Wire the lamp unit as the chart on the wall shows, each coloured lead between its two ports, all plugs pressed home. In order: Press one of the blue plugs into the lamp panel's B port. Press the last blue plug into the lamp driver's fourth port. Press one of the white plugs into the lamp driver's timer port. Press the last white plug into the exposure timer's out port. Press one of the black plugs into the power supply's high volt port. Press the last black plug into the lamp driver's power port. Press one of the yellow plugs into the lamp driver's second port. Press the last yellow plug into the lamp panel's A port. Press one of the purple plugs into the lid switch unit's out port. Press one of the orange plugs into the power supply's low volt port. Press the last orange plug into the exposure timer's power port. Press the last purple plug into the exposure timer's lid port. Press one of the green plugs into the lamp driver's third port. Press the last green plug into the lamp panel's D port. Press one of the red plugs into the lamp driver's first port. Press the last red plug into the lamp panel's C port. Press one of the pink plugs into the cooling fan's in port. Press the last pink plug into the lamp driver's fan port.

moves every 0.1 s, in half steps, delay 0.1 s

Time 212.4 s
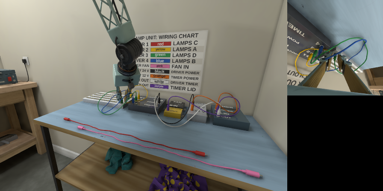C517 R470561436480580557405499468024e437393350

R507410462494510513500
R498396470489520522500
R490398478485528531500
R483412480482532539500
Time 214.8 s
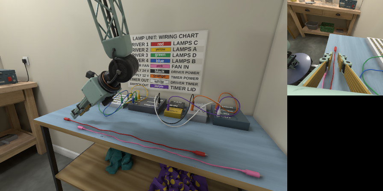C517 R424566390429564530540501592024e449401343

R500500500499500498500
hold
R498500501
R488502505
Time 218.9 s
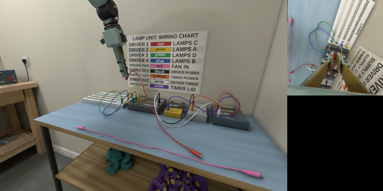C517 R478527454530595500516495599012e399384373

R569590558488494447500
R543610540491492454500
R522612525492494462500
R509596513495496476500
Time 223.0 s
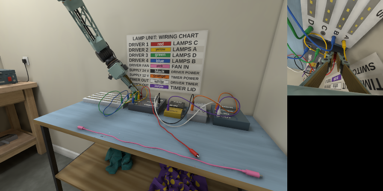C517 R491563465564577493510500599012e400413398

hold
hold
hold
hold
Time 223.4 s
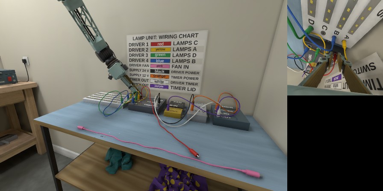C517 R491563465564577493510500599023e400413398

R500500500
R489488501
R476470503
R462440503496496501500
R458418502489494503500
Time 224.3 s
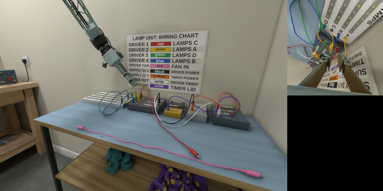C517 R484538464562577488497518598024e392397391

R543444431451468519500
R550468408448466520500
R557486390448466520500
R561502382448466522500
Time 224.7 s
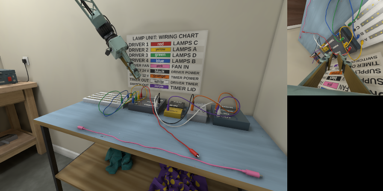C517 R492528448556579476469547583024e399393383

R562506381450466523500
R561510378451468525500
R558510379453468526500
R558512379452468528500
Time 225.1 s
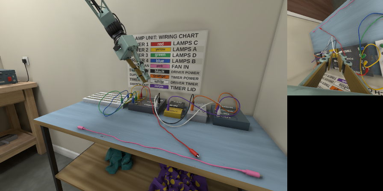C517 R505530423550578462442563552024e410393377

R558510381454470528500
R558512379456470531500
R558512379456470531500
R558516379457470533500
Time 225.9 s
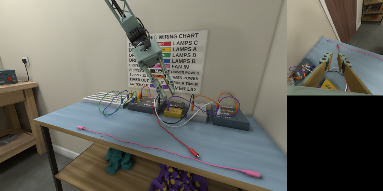C517 R528539375538569438408535483024e434404366

R528604433465476534500
R523604450471480529500
R514592465477484522500
R508568479485488514500
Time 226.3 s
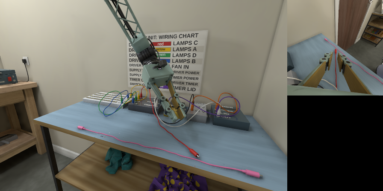C517 R533559362532562429407506464024e446423369

R504542487491492508500
R502518494497496503500
hold
hold
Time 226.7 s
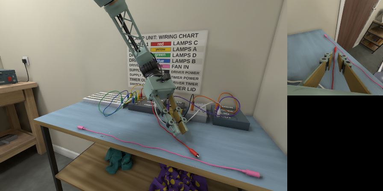C517 R535567359531560426409498459024e448428370

hold
hold
R504502487
R512502474501502498500
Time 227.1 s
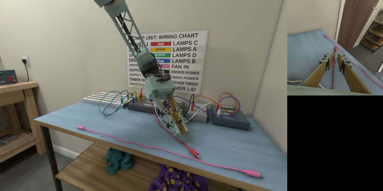C517 R534567359532560427409498459024e448427370

R519504456
R524506447502504501500
R524512445
R522518452500502500500
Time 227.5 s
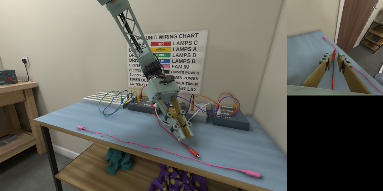C517 R539568350530561426408499461024e453427364

R514522467
R509520482
R504512495
hold
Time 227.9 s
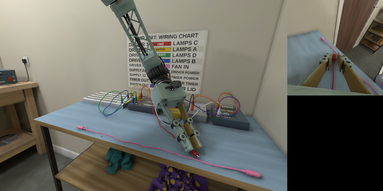C517 R541572344530560426408499462024e456430362

hold
R498500499500500500477
hold
R500500500
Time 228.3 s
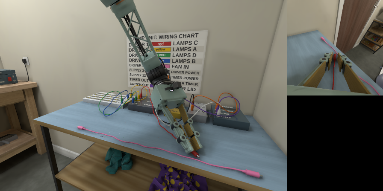C517 R541572344530560426408499462021e456430362

hold
hold
hold
R500480500
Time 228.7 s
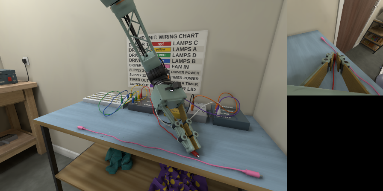C517 R541572344530560426408499462012e456430362

R499456502501500502500
R495424511506500508500
R491402518510498515500
R486384525514498523500
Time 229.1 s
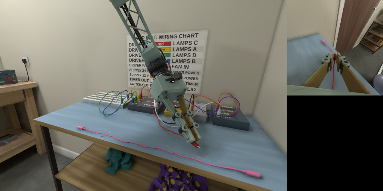C517 R540558346528564429408496460012e451418358

R483376530519496526500
R474380545522496531500
R464392560523494534500
R453416582523494534500
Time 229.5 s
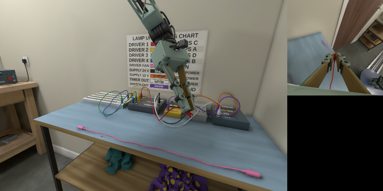C517 R535534355518578440413485454012e442399350

R442440598523492534500
R435468610523492534500
R431486615526492533500
R430494617526492531500
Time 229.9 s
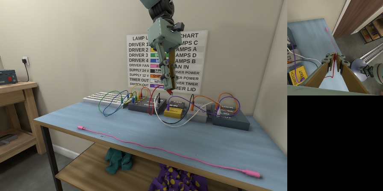C517 R522525376503589454421474445012e437394351

R431494615527492529500
R430496617529492529500
R430498619531490530500
R430500619533490530500
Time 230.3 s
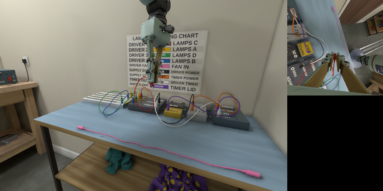C517 R507524401489595470430471434012e434396356

R431502615533490530500
R432502618533490528500
R432502620536490527500
R432506618536490527500
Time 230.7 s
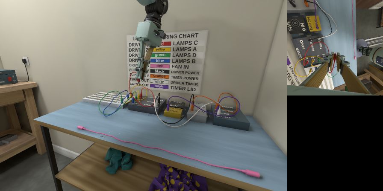C517 R493524425474596488442474423012e434400362

R432512618538490528500
R436534613542490529500
R444558598544490529500
R463594564542492527500
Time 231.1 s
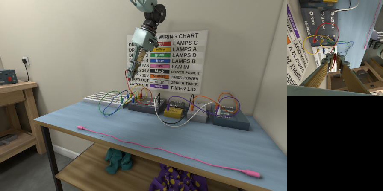C517 R480530447457590507453484413012e436408367

R481616530539494524500
R494618507532498518500
R496606499524498511500
R492578500513500504500
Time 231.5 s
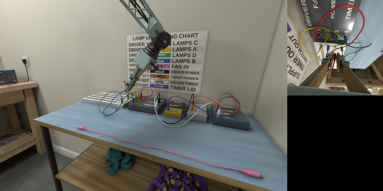C517 R477553451445580523459497409012e447423368

R489550503506500500500
R491522504
hold
hold
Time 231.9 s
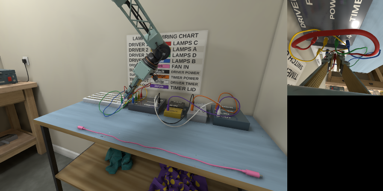C517 R475560452445579525459500409012e448425368

hold
R500502500
hold
R500506500
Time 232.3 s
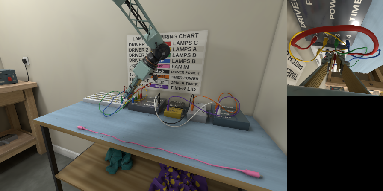C517 R475560452445580525459500409012e448425368

R500510500
R500512500500502500500
R500512500
R500512500
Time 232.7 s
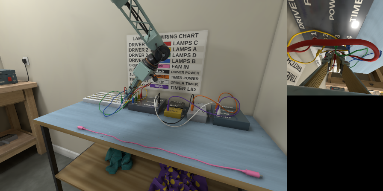C517 R475562452445579525458500409012e449426369

R500512500
R500512500
R500514500
R500518500
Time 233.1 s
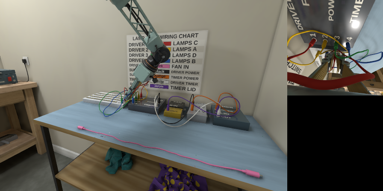C517 R475564452445579526458500409012e449427369

R500520500
R500522500499500498500
R498522501
R498524501
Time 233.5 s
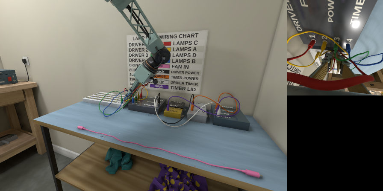C517 R476565451445579526458501409012e450428369

R501502502500500500500
R499502502498500499500
hold
hold
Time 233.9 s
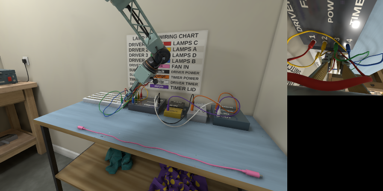C517 R476565452445580526458500409012e449427369

hold
hold
hold
R496506501
R496510501
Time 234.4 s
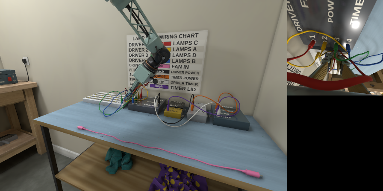C517 R476565451445580526458500409012e449427369

R496512501498498499500
R498516501498498499500
R498518501
R496522501
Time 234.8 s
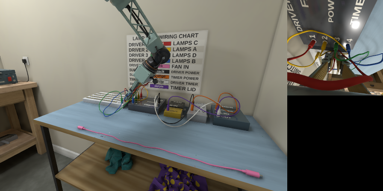C517 R476565452445579525458500409012e450428369

R496524501
R496526501
R496528501
R499502502498500499500
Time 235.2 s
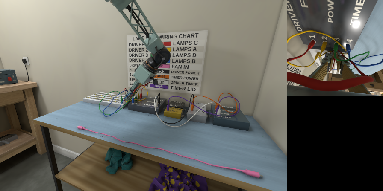C517 R476565451444579526458501409012e450428369

hold
R498502501
hold
hold
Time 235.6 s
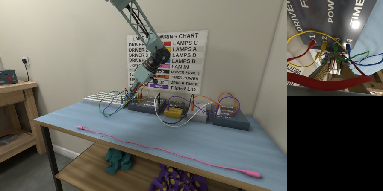C517 R476565452445580526458500409012e449427369

hold
R500500500500500500500
hold
hold
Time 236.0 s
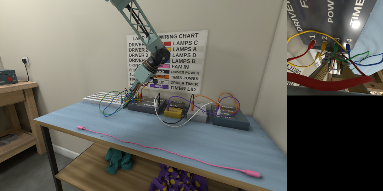C517 R476565451445579526457501410012e449427368

hold
R500500500500500500511
R500500500500500500500
hold
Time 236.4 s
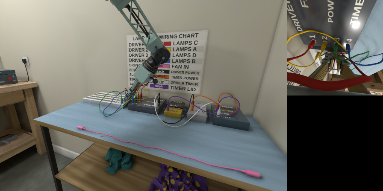C517 R476565451446580526457501410018e449427368

hold
R502498501
R509486496498498501500
R519468491498500501500
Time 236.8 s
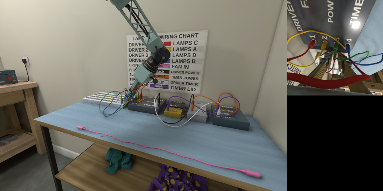C517 R476564451445580526458500409024e450427368

R530444484498504501500
R533422478493510504500
R526402476482524511500
R509392476474538517500
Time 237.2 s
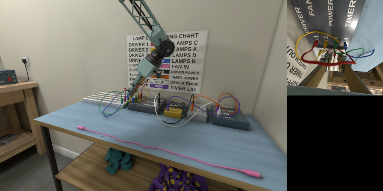C517 R482551448445580525453496412024e450421363

R492398464464552525500
R483412451456562531500
R475442436448568535500
R467466422446570536500
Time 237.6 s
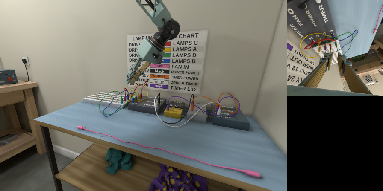C517 R481532439442577527426465443023e446407354

R462490410443570538500
R462502403441570539500
R462510403439568538500
R460514401439566538500
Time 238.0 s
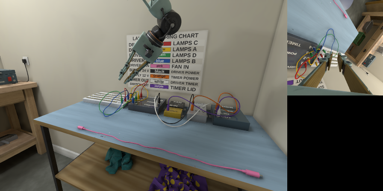C517 R473530421438573529425434505024e445397343

R459514398437566538500
R457516396434564539500
R457520398434562539500
R456532400434560539500
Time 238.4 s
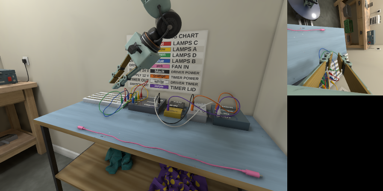C517 R465532400434568531462434565023e447392332

R458550402434558539500
R462570410435554537500
R467590422440548533500
R471600435448540529500
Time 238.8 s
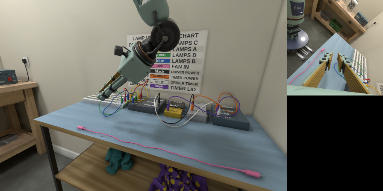C517 R456544380429563532512467594023e454396325

R477596450458530521500
R485584464468522516500
R488560478477514508500
R494540486484508504500
